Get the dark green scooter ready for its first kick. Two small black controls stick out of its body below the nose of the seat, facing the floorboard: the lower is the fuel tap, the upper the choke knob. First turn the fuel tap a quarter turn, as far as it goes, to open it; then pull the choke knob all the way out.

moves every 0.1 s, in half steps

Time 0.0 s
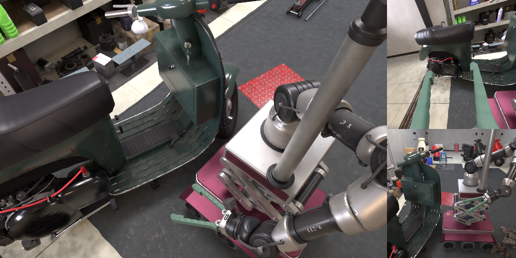C554 R492702328421537550554504584096e593613311

R499502502
R523508500502500493500
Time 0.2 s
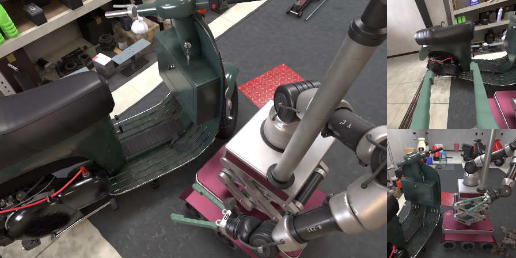C554 R493702328421537550555503584096e594612312

R564518497510500485495
R610524493518498474500
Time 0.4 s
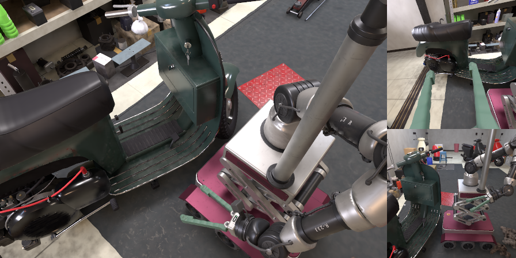C554 R502704328424540551554495584091e594610313

R643526486524494465497e537462538
R662520485528490459500e521456540
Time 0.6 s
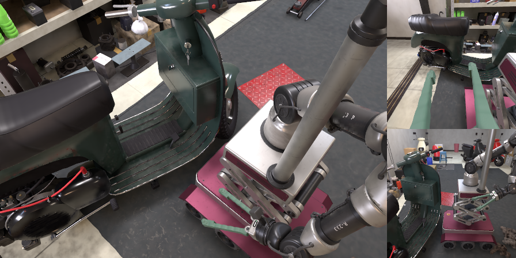C554 R518707326428545553549480585088e597605317

R668514486534486458500e511462534
R667506490539480454500e519476526
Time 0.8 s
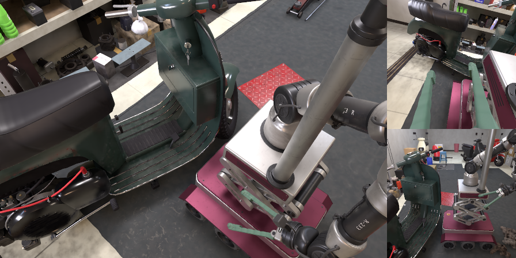C554 R536708324431549554539462584088e598600322

R667502498547476452494e532490518
R665500511554468448500e534502510
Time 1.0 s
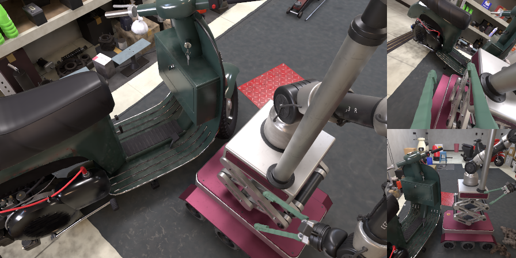C554 R554707324434551556522442578082e600598325

R658502526564462445500e534512501
R643502540570458444500e532524489
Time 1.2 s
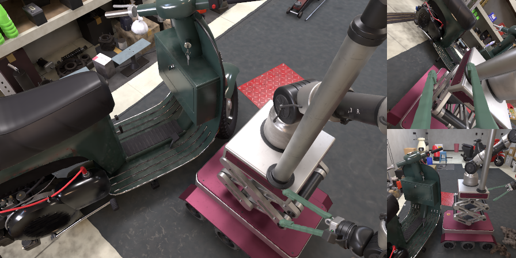C554 R571707327435550557497423563082e603597326

R623504550574456445495e530532480
R602504557576454444500e526538474
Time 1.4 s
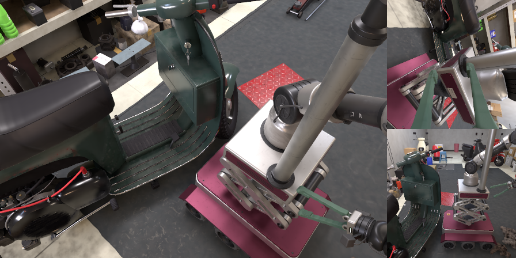C554 R584707332434546559471412537077e606599325

R589504563576454444497e526542474
R577502564577456446500e524544473
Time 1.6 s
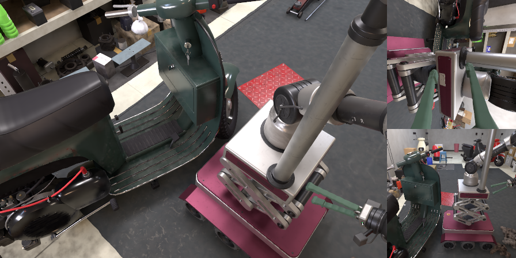C554 R593708339432543559450413505074e608602324

R569496564577454446497e522542473
R564490568574452445500e520536480
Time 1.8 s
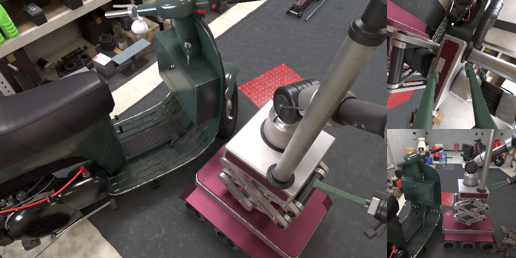C554 R600707345429539558437428472071e609604322

R558482567570452446497e517528487
R554472568568446446500e520516497
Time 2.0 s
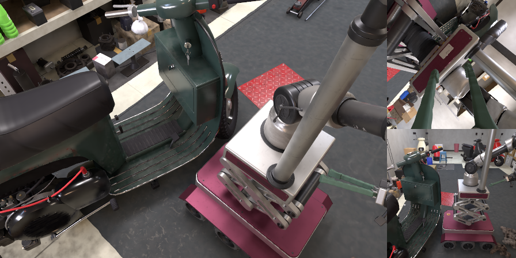C554 R606704353425539554434451443068e610606322

R551460567564442445497e519500509
R547446568556434446500e516474529
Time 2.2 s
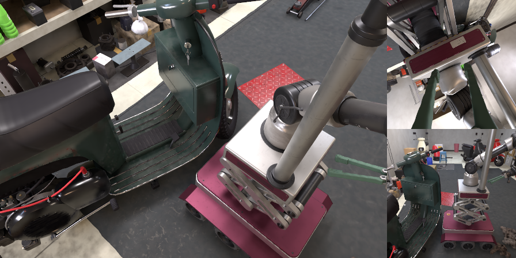C554 R612700360422543545443480420065e612604324

R539432568544426447497e512450553
R527420569524420452500e502420584
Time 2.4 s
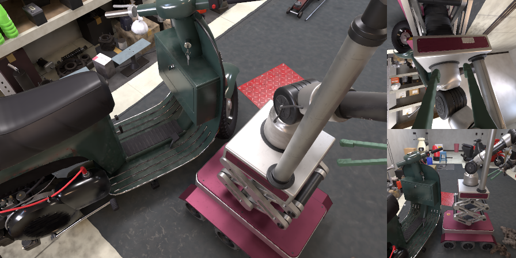C554 R616691367420553527468501405062e612597331

R511412565501418458500e484402618
R493410552477428467497e458402629
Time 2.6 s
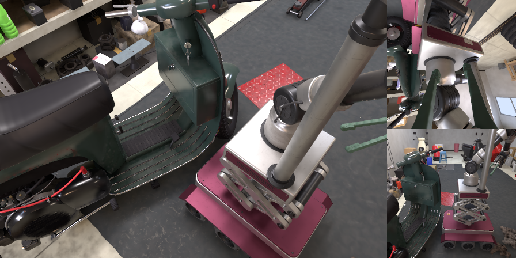C554 R617682373424565501499500400059e609584345

R474412534450450474500e443424613
R471432516450474483500e452454577
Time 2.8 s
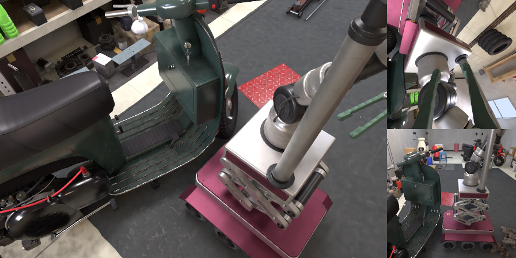C554 R614673376433569474515479403059e601574361

R483468505475492492500e483484536
R496492499494500500500e504498514
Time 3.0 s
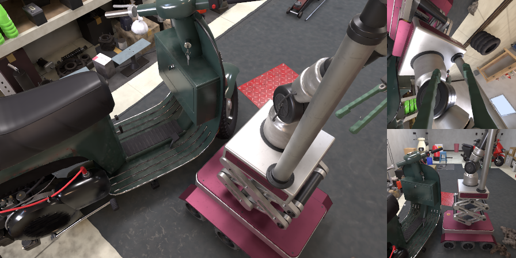C554 R613671376434569469516472405059e597570369

R498498499498502501497e511500509
R485484500484512496500e493490535
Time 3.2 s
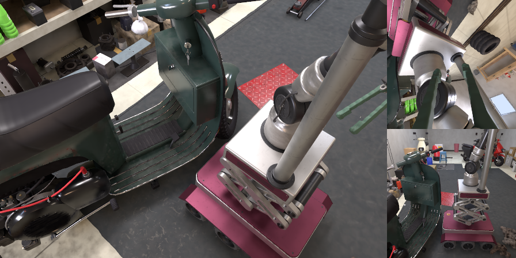C554 R613670376434568468515471406056e596569373

R470464496464524489500e467480584
R462452491451530486500e453482627
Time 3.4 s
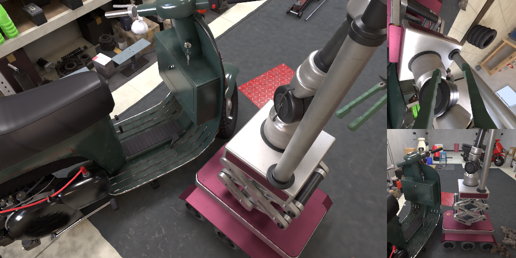C554 R610666375434566465503456410056e590566387

R460452490451534486497e461494624
R462454490452540484500
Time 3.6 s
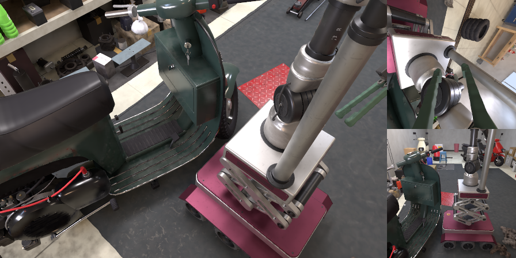C554 R607661374433564463488441420053e584566408

R460458490454546483500
R458458491452554482500
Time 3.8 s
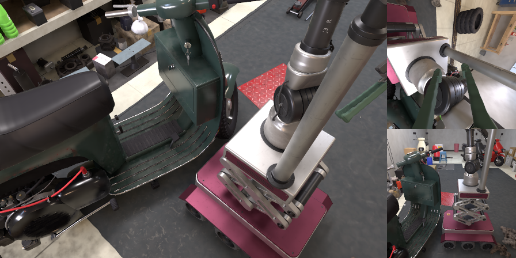C554 R603657373431563465470430435053e580568421

R452456490444568478500
R445456494442576476495
